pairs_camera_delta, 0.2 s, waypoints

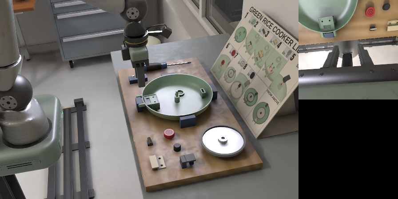R -27 -64 1049, 7 80 60, 18 58 -79, 42. Camera 778, -7 -80 -60

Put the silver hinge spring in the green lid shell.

position x=+7 y=+48 z=-3 rotation rx=+0.0 ry=-0.4 rz=-0.3
